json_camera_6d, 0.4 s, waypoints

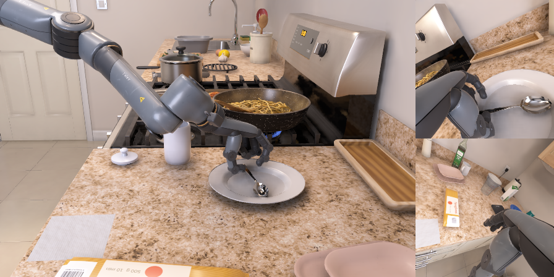R -365 -24 473, 0 93 36, 72 25 -64, 96, tips 17 -13 122, 29 106 123, 6 107 125, -18 107 121. L 94 66 843, 22 93 28, -83 33 -45, 14, tips 17 -25 108, 26 -67 109, 6 -44 75, -13 -40 67. Camera 1302, 0 -93 -36
{"right": {"position": [-0.365, -0.024, 0.473], "rotation": [0.689, -0.265, 0.674, 0.725, 0.250, -0.642], "gripper": 0.096, "thumb": [0.017, -0.013, 0.122], "index": [0.029, 0.106, 0.123], "middle": [0.006, 0.107, 0.125], "ring": [-0.018, 0.107, 0.121]}, "left": {"position": [0.094, 0.066, 0.843], "rotation": [0.515, 0.129, -0.847, -0.828, 0.331, -0.453], "gripper": 0.014, "thumb": [0.017, -0.025, 0.108], "index": [0.026, -0.067, 0.109], "middle": [0.006, -0.044, 0.075], "ring": [-0.013, -0.040, 0.067]}}

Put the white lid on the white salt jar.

{"right": {"position": [-0.365, -0.024, 0.473], "rotation": [0.689, -0.265, 0.675, 0.725, 0.250, -0.642], "gripper": 0.096, "thumb": [0.017, -0.013, 0.122], "index": [0.029, 0.106, 0.124], "middle": [0.006, 0.107, 0.125], "ring": [-0.018, 0.107, 0.121]}, "left": {"position": [0.093, 0.016, 0.825], "rotation": [0.515, 0.128, -0.847, -0.828, 0.331, -0.453], "gripper": 0.014, "thumb": [0.018, -0.025, 0.108], "index": [0.026, -0.067, 0.109], "middle": [0.006, -0.044, 0.075], "ring": [-0.013, -0.040, 0.067]}}
